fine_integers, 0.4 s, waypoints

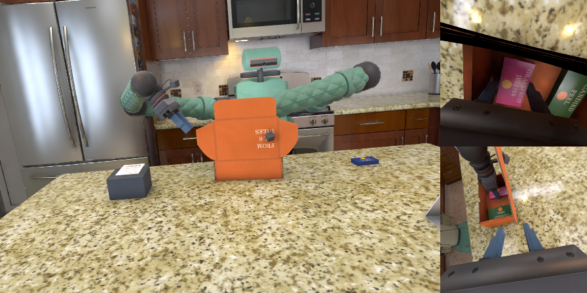R 901 -259 1112, -1 64 -77, 100 0 -1, 40. L 832 1 937, 0 0 -100, 1 -100 0, 55. Base. Camera 1951 -3 1307, -96 -14 -24, -12 99 -8
90095,-25882,111222,-18155,-18104,-6486,4001,83167,52,93714,-31405,-154,-35,5526,0,0,0

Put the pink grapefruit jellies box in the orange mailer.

90027,-25898,111264,-18151,-18106,-6501,4001,83130,38,93573,-31383,-159,-50,6226,-8,9,-1
